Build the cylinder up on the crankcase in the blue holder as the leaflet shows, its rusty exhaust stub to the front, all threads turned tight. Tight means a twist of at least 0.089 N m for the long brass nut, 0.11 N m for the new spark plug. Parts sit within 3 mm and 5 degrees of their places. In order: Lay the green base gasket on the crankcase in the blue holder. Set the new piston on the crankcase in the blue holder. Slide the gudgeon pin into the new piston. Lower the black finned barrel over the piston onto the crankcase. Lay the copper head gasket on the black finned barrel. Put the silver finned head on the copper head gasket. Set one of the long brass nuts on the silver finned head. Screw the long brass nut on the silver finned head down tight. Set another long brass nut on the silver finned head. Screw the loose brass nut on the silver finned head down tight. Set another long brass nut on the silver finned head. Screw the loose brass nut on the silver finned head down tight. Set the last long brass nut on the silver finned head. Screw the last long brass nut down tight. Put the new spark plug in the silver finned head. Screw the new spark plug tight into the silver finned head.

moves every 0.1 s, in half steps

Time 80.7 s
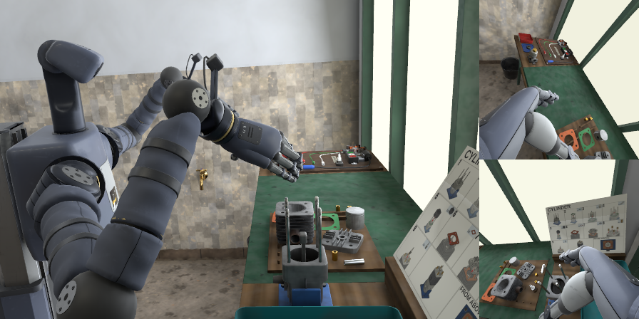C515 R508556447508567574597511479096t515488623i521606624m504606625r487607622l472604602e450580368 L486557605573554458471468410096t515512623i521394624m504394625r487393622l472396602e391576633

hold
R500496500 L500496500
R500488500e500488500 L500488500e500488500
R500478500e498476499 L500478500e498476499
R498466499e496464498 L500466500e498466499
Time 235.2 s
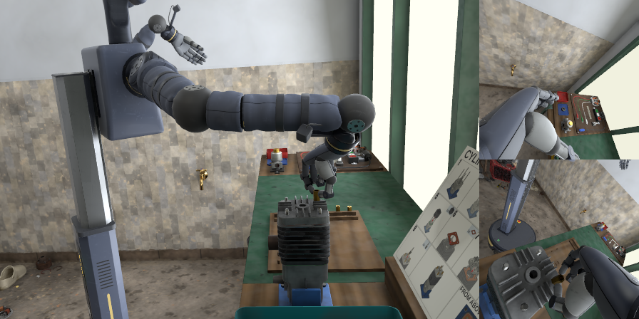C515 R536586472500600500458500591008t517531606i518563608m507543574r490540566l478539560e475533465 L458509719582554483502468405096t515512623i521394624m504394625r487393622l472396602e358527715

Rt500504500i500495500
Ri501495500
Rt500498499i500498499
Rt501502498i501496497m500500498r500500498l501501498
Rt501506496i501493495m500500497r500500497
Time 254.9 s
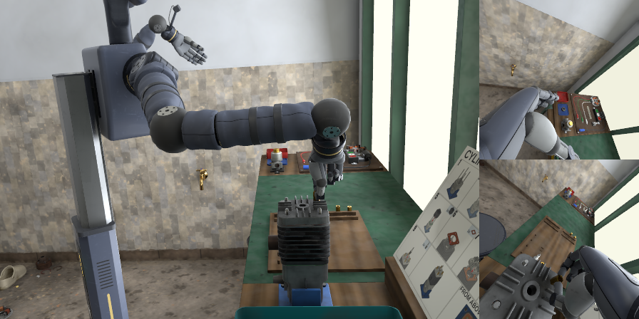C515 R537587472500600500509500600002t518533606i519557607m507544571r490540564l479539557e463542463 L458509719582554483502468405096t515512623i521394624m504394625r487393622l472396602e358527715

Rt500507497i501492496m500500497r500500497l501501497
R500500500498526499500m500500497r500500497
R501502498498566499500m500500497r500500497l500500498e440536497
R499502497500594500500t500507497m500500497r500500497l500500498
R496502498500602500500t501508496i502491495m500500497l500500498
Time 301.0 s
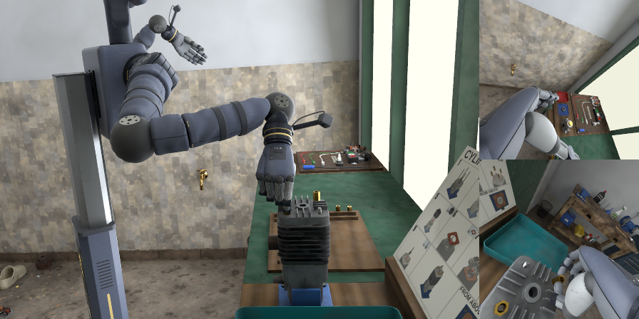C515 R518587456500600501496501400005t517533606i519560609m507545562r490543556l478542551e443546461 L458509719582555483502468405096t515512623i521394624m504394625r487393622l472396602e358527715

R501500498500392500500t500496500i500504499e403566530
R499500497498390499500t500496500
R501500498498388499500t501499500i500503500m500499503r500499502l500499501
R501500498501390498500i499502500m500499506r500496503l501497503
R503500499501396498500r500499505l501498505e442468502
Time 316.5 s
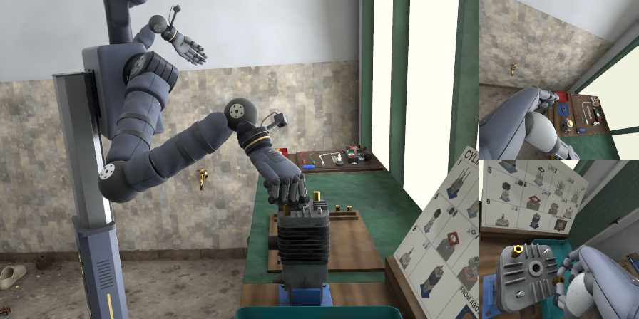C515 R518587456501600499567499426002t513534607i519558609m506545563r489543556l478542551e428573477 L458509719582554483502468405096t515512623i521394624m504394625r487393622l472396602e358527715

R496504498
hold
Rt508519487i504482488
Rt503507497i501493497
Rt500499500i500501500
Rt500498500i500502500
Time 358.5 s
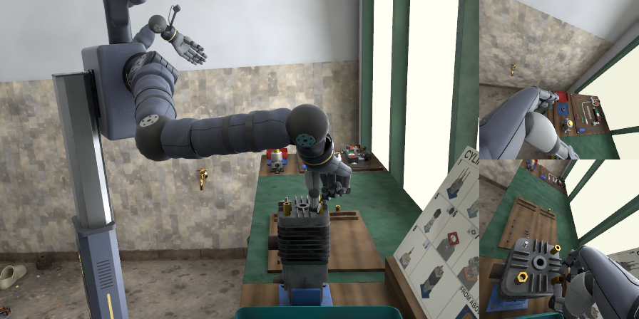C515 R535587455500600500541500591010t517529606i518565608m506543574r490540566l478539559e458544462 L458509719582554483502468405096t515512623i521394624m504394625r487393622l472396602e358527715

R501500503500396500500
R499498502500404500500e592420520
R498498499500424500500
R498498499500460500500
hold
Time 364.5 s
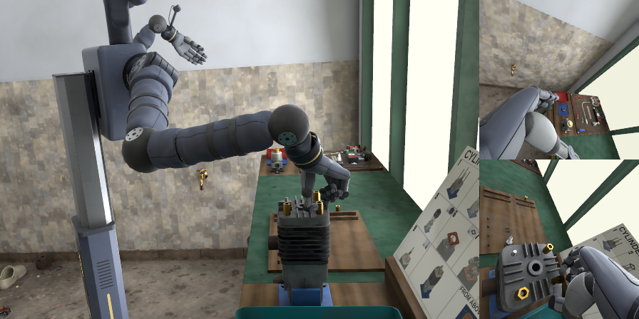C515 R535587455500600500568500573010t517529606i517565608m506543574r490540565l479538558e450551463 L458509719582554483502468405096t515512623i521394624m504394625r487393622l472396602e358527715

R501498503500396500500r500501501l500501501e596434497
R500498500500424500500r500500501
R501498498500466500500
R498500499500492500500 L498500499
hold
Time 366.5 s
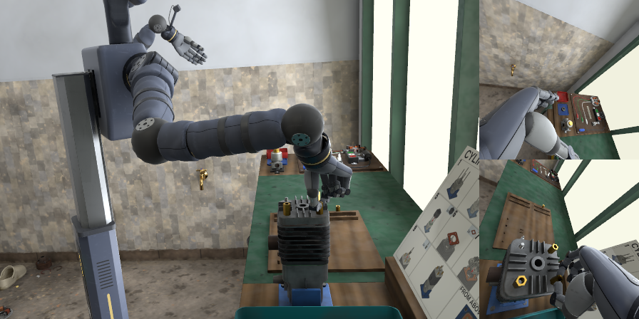C515 R536587454500600500565500576002t517534606i520557608m506543569r491540561l479539555e451549462 L458509719582554483502468405096t515512623i521394624m504394625r487393622l472396602e358527715

R496502498500604500500e420554516
R496502500498604499500i500490494m500500497r500501497l500501498
R496502500498602499500e446534517
R497502501500602500500
R497502503501602498500i502491495m500501498r499501499l500501499
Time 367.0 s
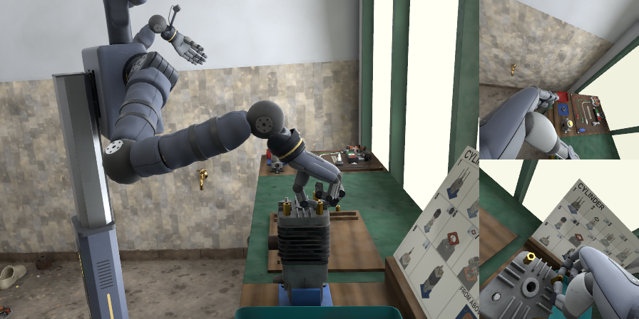C515 R535587454499600500599501490002t518534606i518557608m506543565r491541557l479540552e435559466 L458509719582554483502468405096t515512623i521394624m504394625r487393622l472396602e358527715

R498502504500602500500
R498502504500602500500
R500502504500602500500i502490494m500501499r500501499l500501499
R500502504499602502500e566496499
R500502504499604502500e579484496
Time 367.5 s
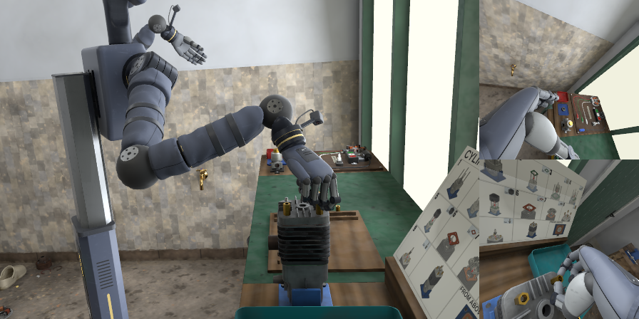C515 R534587454500600501550500413002t517534606i519557608m506545563r490542556l478542551e444562468 L457509719582554483502468405096t515512623i521394624m504394625r487393622l472396602e358527715

R502502505499604502500
R502502505499592502500e584486508
R503500503499556502500
hold
hold
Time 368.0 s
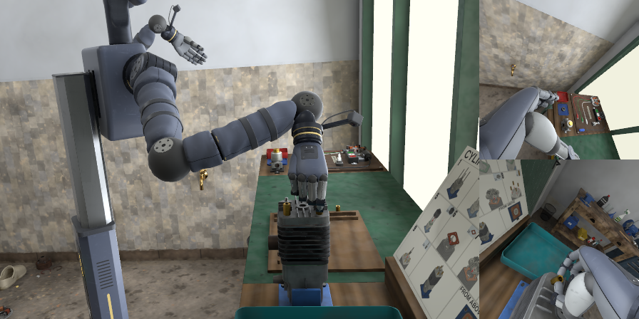C515 R533587455500600500489500401003t517534606i519558608m506545563r490542556l478542551e459559469 L458509719582554483502468405096t515512623i521394624m504394625r487393622l472396602e358527715

Ri501491495r500501500
R504502502t501504499i501495498
R504504502500490500500t500499500i501500500r500499500
R504504500500456500500t500498500i500502500r500499500
R503504499502420501500t500496501i499503500e431500488
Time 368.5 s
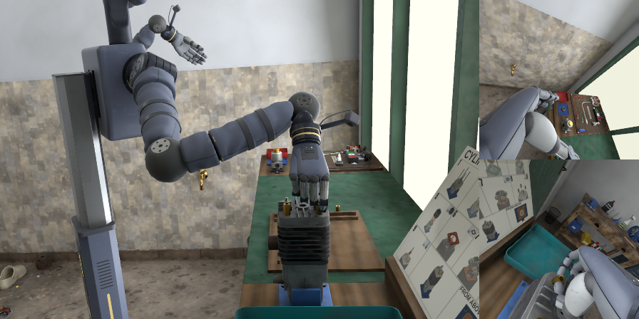C515 R534587455500600500503500400004t517533606i519559609m506545563r490542556l478542551e456560468 L458509719582554483502468405096t515512623i521394624m504394625r487393622l472396602e358527715

R501500498502402501500t500495502i499504500
R499498497500398500500t500498500
R501498498498398499500i500503499m500499504r500499502l500499501e427498495
R501500498499398497500m500499506r500499506l501498505 L502500501
R503500499501400498500t501501500m500500506r500499506l500499504
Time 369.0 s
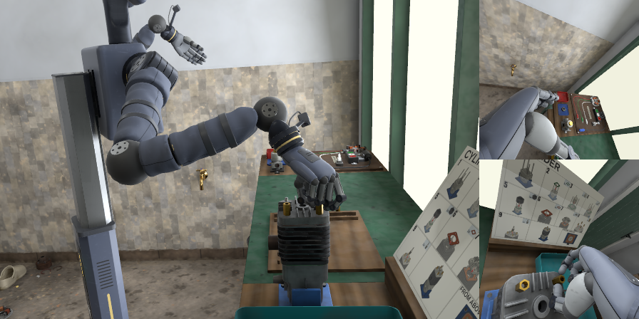C515 R534587454499600500582500443009t517530606i518564608m506544566r490541559l478541552e436559467 L457509719582554483502468405096t515512623i521394624m504394625r487393622l472396602e358527715

R503500497501400498500m500500506l501498504
R504500500500398500500i499500500m500499505r500500502l501498503 L500500500
R504500500500398500500m500499504r500500502l501499503
R504500500503400499500r500500502l500500502e552498497
R504498502503406499500r500500502
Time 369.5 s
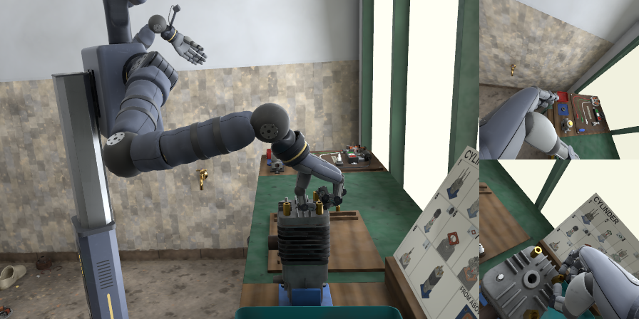C515 R535588454499600500594501533009t518530607i518564608m506543573r490540564l479539558e439555464 L458509719582554483502468405096t515512623i521394624m504394625r487393622l472396602e358527715

R503498503501440498500m500500501r500500502l500500501
Rl500500501
R497500501500496500500
L496500500
hold
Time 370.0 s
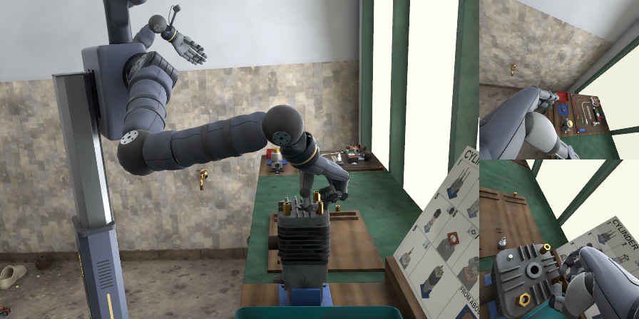C515 R535587454500600500582500557008t518530607i518564608m506543574r490540566l479539559e445553464 L457509719582554483502468405096t515512623i521394624m504394625r487393622l472396602e358527715

hold
hold
hold
R498500499
hold
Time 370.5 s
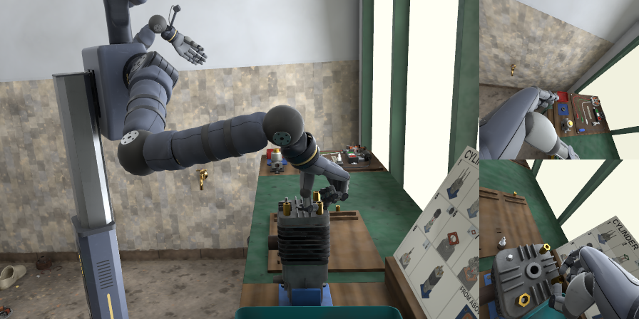C515 R535587454500600500582500557008t518530607i518564608m506543574r490540566l479539559e445553464 L458509719582554483502468405096t515512623i521394624m504394625r487393622l472396602e358527715

hold
hold
Rt500504500i501496500
Rt500505500i501495500
Ri501495500
Rt500498499i500495500
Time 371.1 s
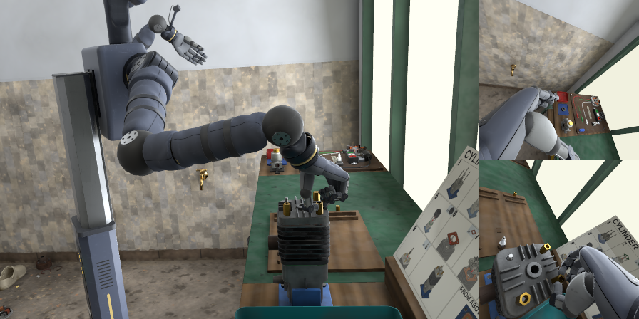C515 R535587454500600500582500557003t518533607i519560608m506543574r490540566l479539559e445554464 L458509719582554483502468405096t515512623i521394624m504394625r487393622l472396602e358527715

Rt500497499i500495500
Rt500503498i500496498
Rt501514493i502489492m500500497r500500498l500501498
Rt503522488i504482486r500500497l501500497
R498500499500502500500t503523486i505480485m500500497l501501497
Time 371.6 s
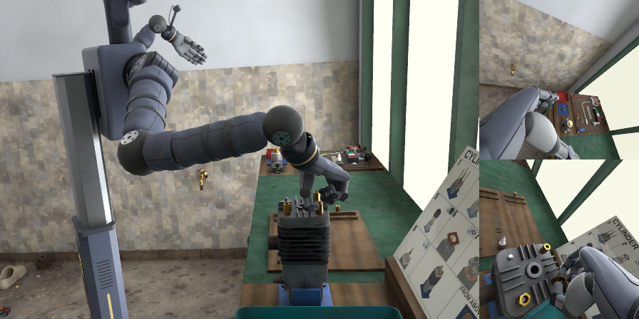C515 R535587454500600500582500557002t517533606i518557607m506543573r490541565l478539558e445554464 L458509719582554483502468405096t515512623i521394624m504394625r487393622l472396602e358527715

R498500499500512500500t503524485i505478484m500500497r500500497l501501498
R498500499500522500500m500500497r500500497l500500498
R498500499500526500500m500500497l500500498
R500500500500528500500t504524484i505477483m500500497r500500497l500500498
R500500500500528500500
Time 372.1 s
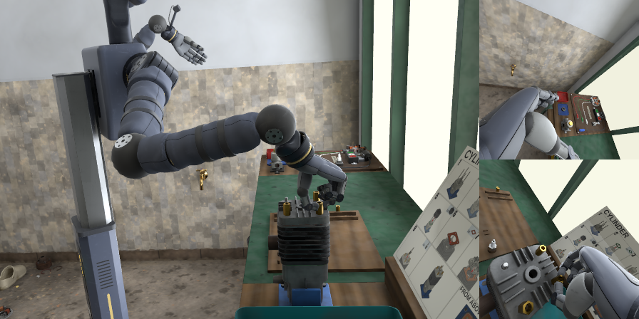C515 R535587454500600501591499540001t517534607i519557608m506543567r491540560l479540554e441555465 L458509719582554483502468405096t515512623i521394624m504394625r487393622l472396602e358527715

R498500499500528500500m500500497r499501497l500501498
R498500499499528502500
R498502499499526502500
R498502499500526500500m500501498r500501498l500501499
R499500497500528500500
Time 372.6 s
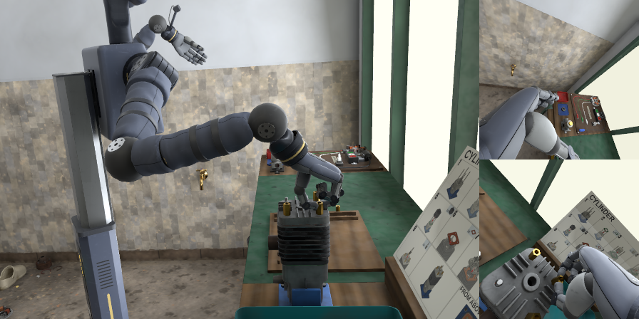C515 R535587454501600500599499516001t516534607i519557608m507544564r490541557l478541552e437557466 L458509719582554483502468405096t515512623i521394624m504394625r487393622l472396602e358527715

R499502497499528502500
R498502499499528502500
R498500499500528500500
R498502499500528500500
R498502499499528502500
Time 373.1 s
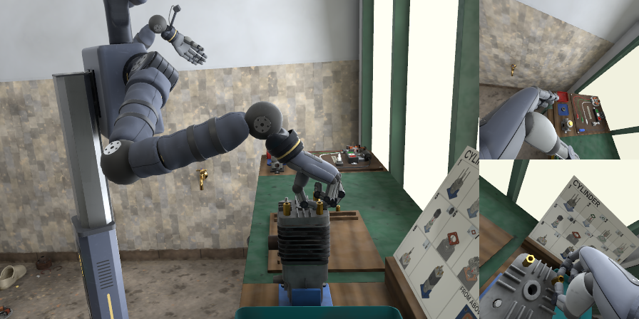C515 R535587454501600500600499490002t515534607i519557609m507544563r490542556l478542551e434559467 L458509719582554483502468405096t515512623i521394624m504394625r487393622l472396602e358527715

R498502499499528502500
R498502499500528500500
R498502499500526500500
hold
R500502500499506502500t508524482m500501500r500501500
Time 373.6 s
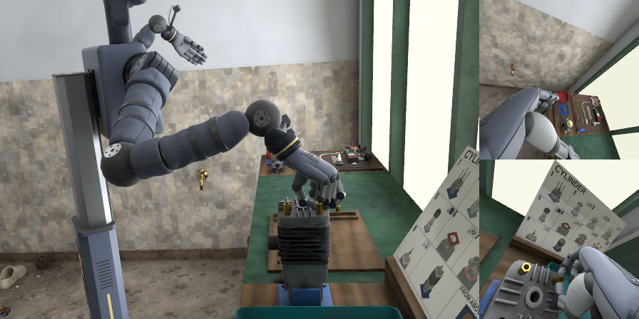C515 R535587454501600500595499469002t514534607i519558609m507544563r490542556l478542551e434560467 L458509719582554483502468405096t515512623i521394624m504394625r487393622l472396602e358527715

hold
hold
R500502500502500501500t506519488i503482487
Rt502507497i501493497
R500502500t500499500i500501500
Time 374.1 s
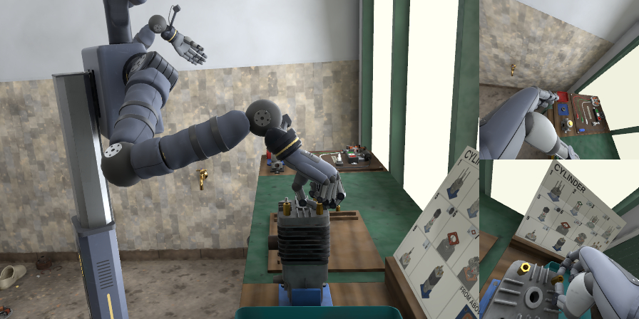C515 R535587454500600500595500468003t515534607i519558609m506545563r490543556l478542551e434560467 L458509719582554483502468405096t515512623i521394624m504394625r487393622l472396602e358527715

Rt499498500i499502500
Rt500496500i499504500
Rt500495500i499504500
Rt501492500i499509499m500499505r500498503l500499501
Rt502496500i499507499m500498507r500497504l501498505
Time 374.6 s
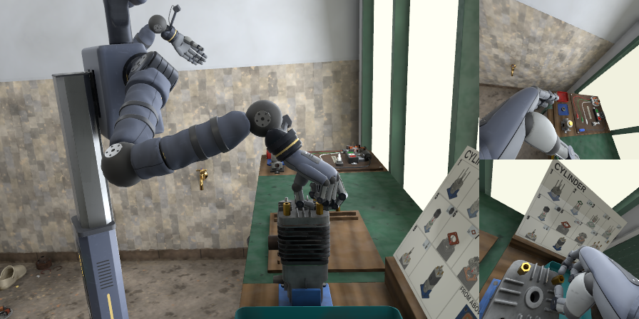C515 R534588454500600500595500468012t514528607i518564609m507545564r490542557l478541551e434560467 L458509719582554483502468405096t515512623i521394624m504394625r487393622l472396602e358527715

Ri499504499m500498508r500498506l500499504
Rt502501500m500500506l500499503
R500496500r500499503l500500502
R500482500m500500502r500500502
R501466503498500499500r500500502l500500502
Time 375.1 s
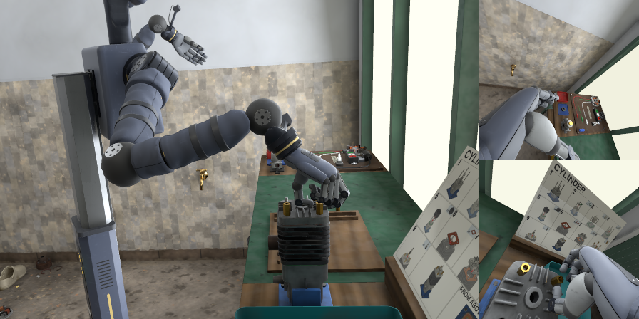C515 R535586454500600500595500468014t517526607i517568608m506544573r490539563l478540557e435560467 L458509719582554483502468405096t515512623i521394624m504394625r487393622l472396602e358527715

R502454514495498496500
R507448532492498490500r500500502l500500502
R513456563486494483500
R518470590482490476500r500501501l501499501e492512507
R523490603486488474500e493518510
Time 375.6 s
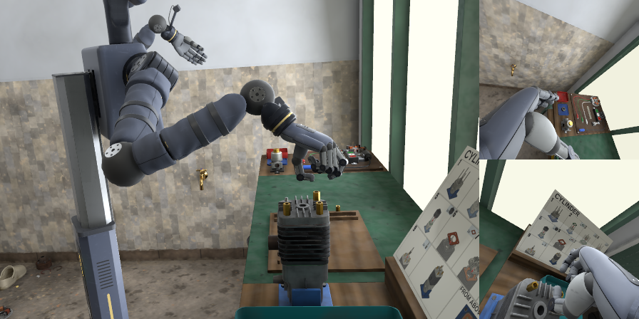C515 R538575466513599490595485473014t517527607i517568608m507543574r490540566l478539559e435560467 L458509719582554483502468405096t515512623i521394624m504394625r487393622l472396602e358527715

R525506604489488475500
R526518602493488477500
R526526602496488480500
R525532599499490484500
R526536598500490485500
